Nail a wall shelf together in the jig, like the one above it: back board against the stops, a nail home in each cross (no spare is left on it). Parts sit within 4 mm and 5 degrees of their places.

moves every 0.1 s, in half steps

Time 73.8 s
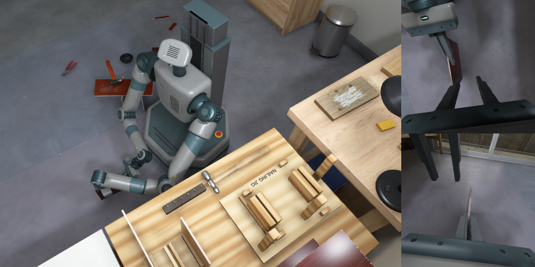C558 R382957440429558460451500587005e395923544 L381939416493599511551513415051e468886407

R500436500 L528490451505500503500
R502446501 L514494476
R502460501
R500476500499500502500
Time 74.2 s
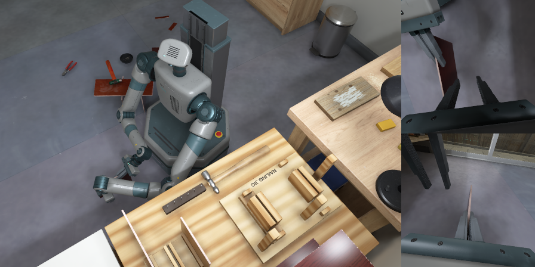C558 R382949440429558460451500587005e393922542 L383938412492599513550515415051e472885404

L502498501500500500500
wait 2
L500498500
hold
R502496501
R502492501 L500492500
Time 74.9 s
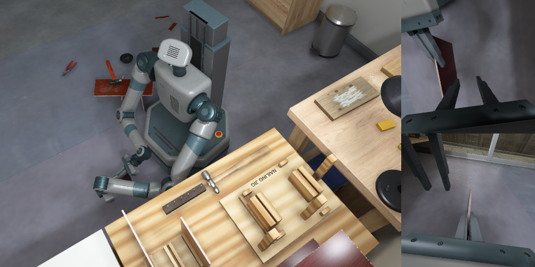C558 R382948440429558460451500587005e393922542 L383938412492599513550515415051e472885404

R502484501e500486500 L500486500e499488502
R500476500e500476500 L500476500e499478502
R500466500e500466500 L502468501e499468502
R500460500e500460500 L502460501e499462502
